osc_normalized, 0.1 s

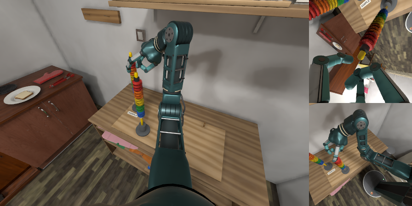R 502 293 512, -18 63 -76, -90 -42 -13, 40, tips 0 -28 139, -19 -11 99, -30 18 153. Base. Head 23 45. Camera 104 32 772, 65 28 -70, 40 -92 0

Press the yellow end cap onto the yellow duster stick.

[0.004, -0.002, -0.042, 0.000, 0.000, 0.000, 0.46, 0.000, 0.000, 0.000, 0.000, 0.000, 0.000, 0.000, 0.000, 0.000, 0.000, 0.000, 0.000, 0.000, 0.000]
